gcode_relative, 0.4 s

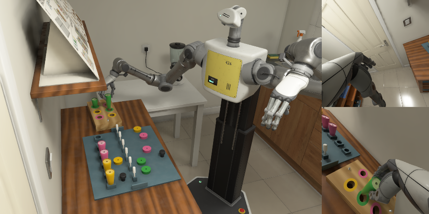R 425 -660 1020, 0 0 -100, 99 -14 0, 32, tips 15 26 134, 25 74 135, 7 74 135, -11 46 60. L 509 483 1426, 0 0 -100, -100 0 0, 104, tips 9 10 133, 25 -112 135, 7 -113 135, -11 -113 131. Base. Camera 1328 793 1901, -60 -63 -49, -73 68 2

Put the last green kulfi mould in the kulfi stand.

T1 G91 G1 X-8.0 Y-9.2 Z-10.6 A0.0 B0.0 C0.0 S17.3
T1 M100 (thumb) -0.9 0.4 -0.3
T2 G91 G1 X0.3 Y-0.1 Z-0.1
